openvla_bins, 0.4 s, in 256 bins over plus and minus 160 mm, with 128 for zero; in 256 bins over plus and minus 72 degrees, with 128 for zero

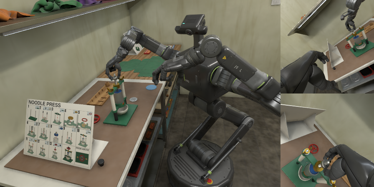R -153 -97 1160, 10 87 48, -99 7 7, 22, tips 8 27 124, 25 65 126, 6 64 124, -10 40 62, -21 39 56. L 107 -38 780, -19 82 54, 95 29 -11, 66, tips 15 -6 124, 24 -87 125, 7 -88 125, -10 -41 66, -21 -39 60. Base. Camera 736, -10 -87 -48

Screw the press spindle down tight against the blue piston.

128 128 128 126 110 118 89 128 123 129 127 134 128 128 133 128 128 128 129 128 128 129 128 128 128 128 128 128 176 128 128 128 128 128 128 128 128 128 128 128 128 128 128 128 128 128 128
